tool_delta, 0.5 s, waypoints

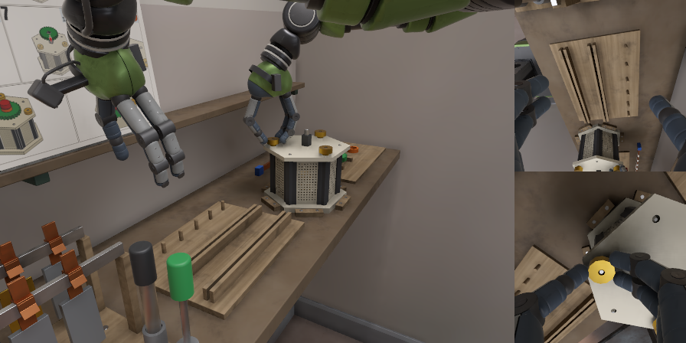R 27 210 739, 3 100 1, 95 -3 30, 22, tips 0 -20 145, 12 17 146, -12 20 146. L -150 148 431, 15 98 15, -72 0 69, 99, tips 0 59 146, 12 -58 147, -12 -57 147. Base. Camera 351, -1 36 93, 100 3 0

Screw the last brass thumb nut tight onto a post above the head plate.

R496501499500504362504t500498500i500504500m500502500 L500500500500500500501t500500500i500500500m500500500 B500500500
